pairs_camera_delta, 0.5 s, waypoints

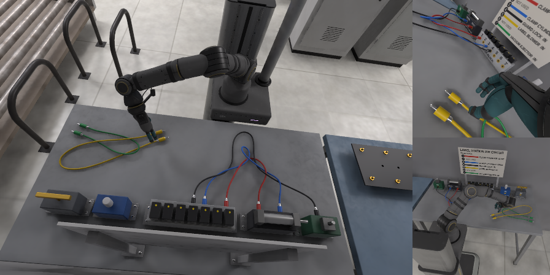R -222 -14 868, 1 47 88, 39 81 -44, 30, tips 13 18 104, 20 61 105, 5 61 105. Base. Camera 825, 11 -51 -85

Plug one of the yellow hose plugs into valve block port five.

position x=-1 y=+3 z=+5 rotation rx=+0.0 ry=-0.2 rz=+0.1 grip=+1 thumb thumb_x=+0 thumb_y=+0 thumb_z=+0 index index_x=+1 index_y=+0 index_z=+0 middle middle_x=+0 middle_y=+0 middle_z=+0 | base forward=+0 left=-1 turn_left=+0.0
